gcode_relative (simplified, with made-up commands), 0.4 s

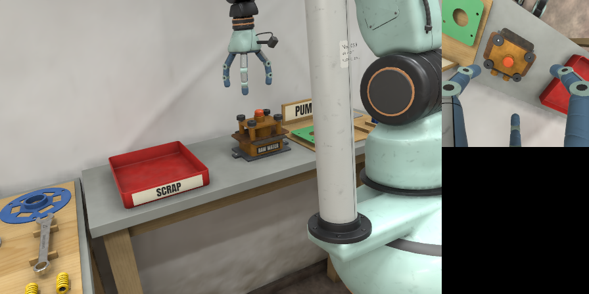R 433 71 205, 0 0 -100, 4 100 0, 123, tips 0 -69 147, 60 35 147, -60 35 147. Base. Camera -411 515 408, 86 -35 -38, -41 -91 -9

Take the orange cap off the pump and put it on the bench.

G91 G1 X-9.6 Y-23.1 Z3.7 A0.3 B0.5 C-10.9 S94.3
M100 (thumb) 0.0 8.3 0.1
M100 (index) -12.6 -7.6 0.1
M100 (middle) 12.6 -7.6 0.1
